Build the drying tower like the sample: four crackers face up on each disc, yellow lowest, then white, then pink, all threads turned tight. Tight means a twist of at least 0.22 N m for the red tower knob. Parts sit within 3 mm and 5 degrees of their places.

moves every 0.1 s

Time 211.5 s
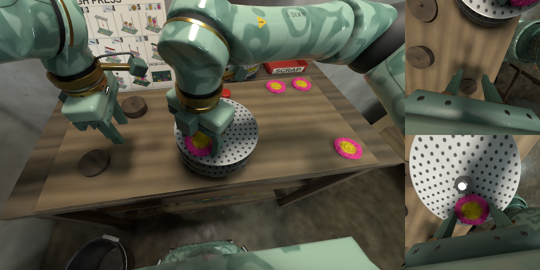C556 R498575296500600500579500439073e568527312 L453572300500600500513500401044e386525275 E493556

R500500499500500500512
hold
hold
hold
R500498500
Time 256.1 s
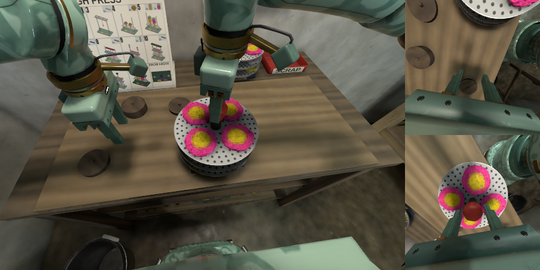C556 R507562309500600500473500404051e579518308 L453572300500600500513500401044e386525275 E493556

R500500499500496500500
R500500499500475500500
R500500500500452500500
R500499500500441500500
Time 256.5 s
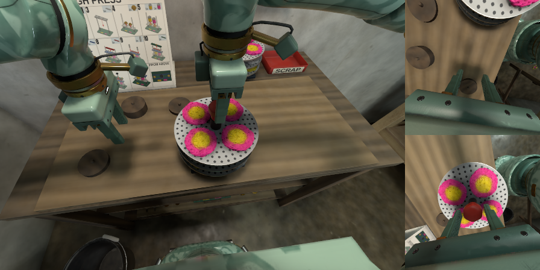C556 R507562309500600500517500402051e579516308 L453572300500600500513500401044e386525275 E493556

R500499500500438500500
R500499499500438500500
R500500499500437500500
R500499499500437500500
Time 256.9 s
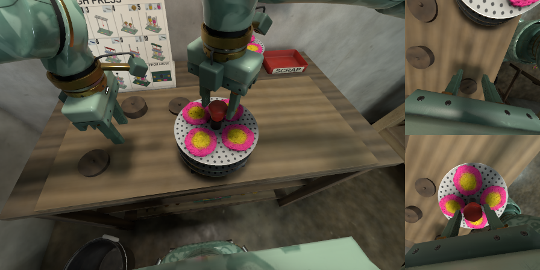C556 R507562309500600500582500442051e579511307 L453572300500600500513500401044e386525275 E493556

R500499499500437500500
R500499499500439500500
R500500500500438500500
R500499500500438500500
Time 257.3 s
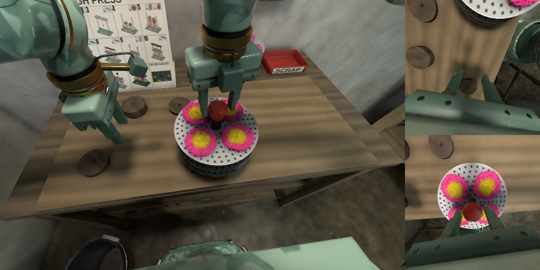C556 R507562309500600500592499538051e579508305 L453572300500600500513500401044e386525275 E493556

R500499500499437501500
R500499499499438500500
R501500499500438500500
R500500499500438500500
